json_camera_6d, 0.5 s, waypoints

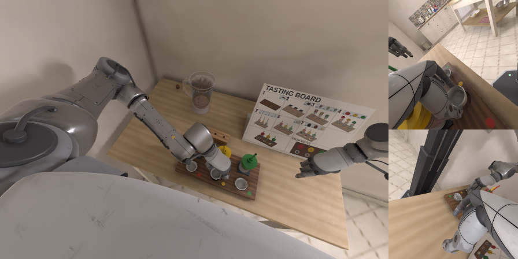R 439 173 589, 0 52 85, -99 14 -8, 40, tips 12 12 134, 16 90 136, 7 47 80, -11 44 71. L 97 187 664, 0 52 85, -86 -44 27, 30, tips 13 -19 134, 16 -81 135, 7 -49 67, -12 -47 60. Base. Head 21 58. Camera 727, 0 -52 -85
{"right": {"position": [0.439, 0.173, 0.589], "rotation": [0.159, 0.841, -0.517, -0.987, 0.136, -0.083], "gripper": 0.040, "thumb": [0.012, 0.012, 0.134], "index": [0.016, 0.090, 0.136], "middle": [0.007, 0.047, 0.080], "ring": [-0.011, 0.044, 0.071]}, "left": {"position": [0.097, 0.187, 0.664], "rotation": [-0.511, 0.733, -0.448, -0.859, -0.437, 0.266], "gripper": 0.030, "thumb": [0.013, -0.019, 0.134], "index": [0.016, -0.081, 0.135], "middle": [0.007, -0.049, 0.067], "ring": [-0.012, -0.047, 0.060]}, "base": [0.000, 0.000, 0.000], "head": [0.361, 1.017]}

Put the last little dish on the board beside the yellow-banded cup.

{"right": {"position": [0.439, 0.173, 0.589], "rotation": [0.159, 0.841, -0.518, -0.987, 0.136, -0.082], "gripper": 0.040, "thumb": [0.012, 0.012, 0.134], "index": [0.016, 0.090, 0.136], "middle": [0.007, 0.047, 0.079], "ring": [-0.011, 0.044, 0.071]}, "left": {"position": [0.099, 0.200, 0.682], "rotation": [-0.511, 0.733, -0.448, -0.859, -0.437, 0.266], "gripper": 0.014, "thumb": [0.011, -0.031, 0.132], "index": [0.017, -0.068, 0.133], "middle": [0.007, -0.048, 0.068], "ring": [-0.011, -0.046, 0.060]}, "base": [0.000, 0.000, -0.001], "head": [0.359, 1.015]}
